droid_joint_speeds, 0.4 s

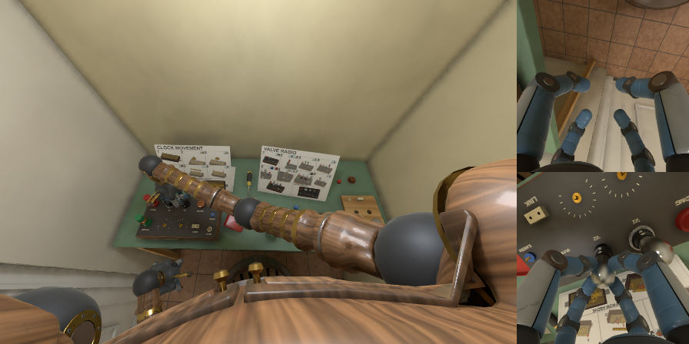R joints -42 39 -15 63 10 -102 47, 542 313 170, -2 -1 -100, 99 16 -2, 30, tips 0 -25 178, 25 0 178, 0 24 178, -24 0 179. L joints 4 -47 14 129 4 -72 28, 214 392 35, 15 16 -98, -72 -66 -22, 59, tips 0 40 179, 39 0 179, 0 -39 179, -39 0 179. Torso joints 560. Base. Camera 101 -9 991, 53 -10 -84, -19 -98 0

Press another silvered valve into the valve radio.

[-0.01, 0.00, 0.00, -0.10, 0.00, 0.10, -0.01, 0.92, 0.003, -0.003, 0.003, 0.000, 0.005, 0.000, 0.004, -0.003, -0.003, -0.002, 0.002, 0.002, 0.00, 0.01, 0.01, -0.01, 0.01, -0.01, 0.00, 0.69, 0.000, 0.000, 0.000, 0.000, 0.000, 0.000, 0.000, 0.000, 0.000, 0.000, 0.000, 0.000, -0.001, 0.000, 0.000, 0.000]
